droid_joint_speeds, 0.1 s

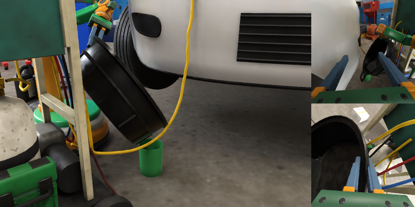R joints 4 -4 -6 106 -60 -103 -142, 315 -334 587, 4 -81 -58, -79 -38 48, 14. L joints -66 20 42 140 126 -59 91, 231 137 716, 61 -77 -18, -79 -62 1, 80. Torso joints 529. Camera 704 -1255 720, -16 93 -34, 99 17 0

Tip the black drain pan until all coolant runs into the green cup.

[0.04, -0.11, 0.05, -0.14, -0.19, 0.01, 0.01, 1.00, 0.00, 0.01, 0.01, 0.01, 0.00, 0.01, 0.02, 0.00, -0.003]
